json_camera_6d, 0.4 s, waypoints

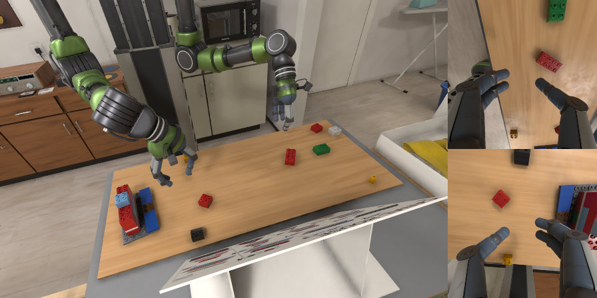R -126 71 601, 10 77 63, -89 35 -29, 42, tips 0 -30 145, 12 29 147, -12 29 147. L 199 -93 744, 9 76 65, 13 64 -76, 42, tips 0 30 145, 12 -29 146, -12 -29 147. Camera 547, -9 -76 -64
{"right": {"position": [-0.126, 0.071, 0.601], "rotation": [0.448, 0.528, -0.721, -0.888, 0.354, -0.292], "gripper": 0.042, "thumb": [0.000, -0.030, 0.145], "index": [0.012, 0.029, 0.147], "middle": [-0.012, 0.029, 0.147]}, "left": {"position": [0.199, -0.093, 0.744], "rotation": [0.987, -0.154, 0.046, 0.134, 0.636, -0.760], "gripper": 0.042, "thumb": [0.000, 0.030, 0.145], "index": [0.012, -0.029, 0.146], "middle": [-0.012, -0.029, 0.147]}}

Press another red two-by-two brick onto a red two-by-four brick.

{"right": {"position": [-0.074, 0.097, 0.605], "rotation": [-0.194, 0.649, -0.735, -0.977, -0.059, 0.206], "gripper": 0.041, "thumb": [0.000, -0.030, 0.145], "index": [0.012, 0.029, 0.147], "middle": [-0.012, 0.029, 0.147]}, "left": {"position": [0.297, -0.115, 0.797], "rotation": [0.923, -0.308, 0.232, 0.375, 0.579, -0.724], "gripper": 0.042, "thumb": [0.000, 0.030, 0.145], "index": [0.012, -0.028, 0.146], "middle": [-0.012, -0.029, 0.147]}}
